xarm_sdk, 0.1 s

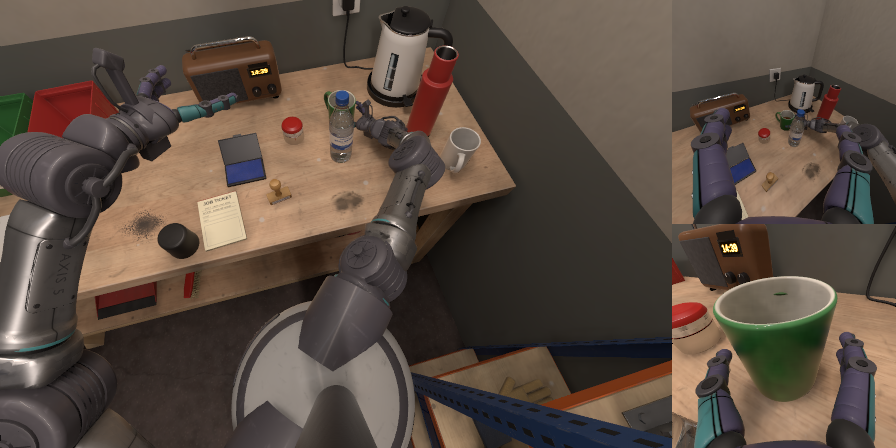R 304 -621 894, 93 -25 -26, -26 -97 1, 83, tips 0 -50 96, 8 50 97, -8 49 97. L 305 -219 1276, 14 -96 -25, -99 -14 0, 83, tips 0 50 96, 8 -49 97, -8 -49 96. Camera 10 -52 1523, 21 -36 -91, -86 -50 0
right.set_servo_cartesian([303.7, -620.8, 893.9, 178.1, -75.0, -13.2])
right.set_gripper_position(850)
right.move_thumb(0.0, -49.8, 95.6)
right.move_index(7.6, 49.6, 96.5)
right.move_middle(-7.6, 49.0, 96.6)
left.set_servo_cartesian([305.4, -219.1, 1276.1, 179.7, -75.8, -81.5])
left.set_gripper_position(850)
left.move_thumb(0.0, 50.1, 95.6)
left.move_index(7.6, -49.0, 96.6)
left.move_middle(-7.6, -49.0, 96.4)

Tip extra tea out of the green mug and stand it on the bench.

right.set_servo_cartesian([317.8, -622.2, 891.3, 178.2, -75.0, -13.4])
right.move_index(7.6, 48.9, 96.5)
left.set_servo_cartesian([305.5, -219.2, 1276.0, 179.7, -75.7, -81.5])
left.move_thumb(0.0, 49.7, 95.6)
left.move_index(7.6, -49.0, 96.7)
left.move_middle(-7.6, -48.3, 96.5)
